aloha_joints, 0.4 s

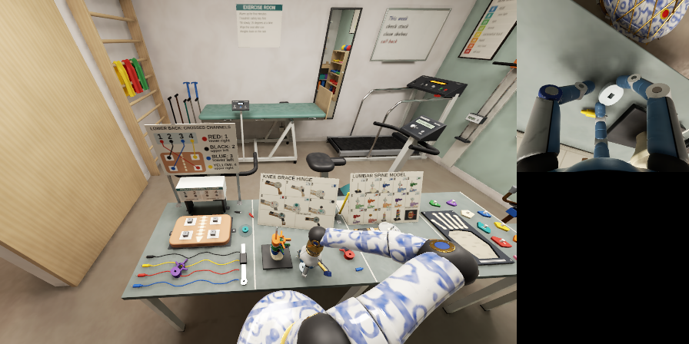R joints 80 75 60 130 -98 56 -35, 357 -135 14, 1 2 -100, 12 99 2, 40, tips 0 -22 144, 29 14 146, -27 10 146. Torso joints 574. Base. Camera 26 138 852, 78 -12 -61, -15 -99 0
[1.388, 1.310, 1.042, 2.271, -1.702, 0.985, -0.604, 0.28, 0.000, -0.022, 0.144, 0.029, 0.014, 0.146, -0.027, 0.010, 0.146, 0.574, 0.000, 0.000, 0.000]

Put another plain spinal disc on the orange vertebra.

[1.425, 1.249, 1.118, 2.309, -1.625, 1.002, -0.628, 0.17, 0.000, -0.022, 0.143, 0.017, 0.010, 0.143, -0.015, 0.008, 0.142, 0.575, 0.000, 0.000, 0.000]
